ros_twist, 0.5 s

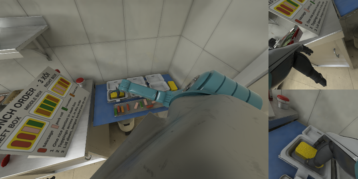R 495 -300 44, 14 22 -97, 82 -57 -1, 30, tips 15 14 125, 15 74 125, 6 45 63. L 281 237 41, 0 0 -100, -100 0 0, 96, tips 15 12 123, 21 -106 124, 4 -106 125. Base. Head -48 49. Camera 86 -58 628, 44 -48 -76, -74 -67 0

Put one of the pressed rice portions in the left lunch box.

right_twist: {linear: {x: 0.001, y: 0.000, z: -0.006}, angular: {x: 0.00, y: 0.00, z: 0.00}}
right_gripper: {position: 0.015}
right_thumb: {thumb_x: -0.001, thumb_y: -0.012, thumb_z: 0.000}
right_index: {index_x: -0.002, index_y: 0.009, index_z: 0.001}
right_middle: {middle_x: 0.000, middle_y: 0.000, middle_z: 0.000}
left_twist: {linear: {x: 0.000, y: 0.000, z: 0.000}, angular: {x: 0.00, y: 0.00, z: 0.00}}
left_gripper: {position: 0.096}
left_thumb: {thumb_x: 0.000, thumb_y: 0.000, thumb_z: 0.000}
left_index: {index_x: 0.000, index_y: 0.000, index_z: 0.000}
left_middle: {middle_x: 0.000, middle_y: 0.000, middle_z: 0.000}
cmd_vel: {linear: {x: 0.000, y: 0.000}, angular: {z: 0.000}}
head: {pan: 0.00, tilt: 0.00}
